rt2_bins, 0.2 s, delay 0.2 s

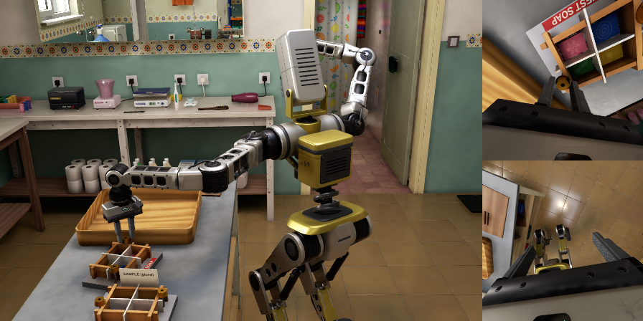R 356 -190 364, 0 0 -100, 0 -100 0, 110. L 61 700 77, 0 0 -100, -5 100 0, 30. Base. Camera -1295 1078 831, 80 -48 -35, -52 -85 -3

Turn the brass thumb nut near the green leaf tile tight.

0 128 128 128 128 128 128 0 128 128 128 128 128 155 187 128 128 128
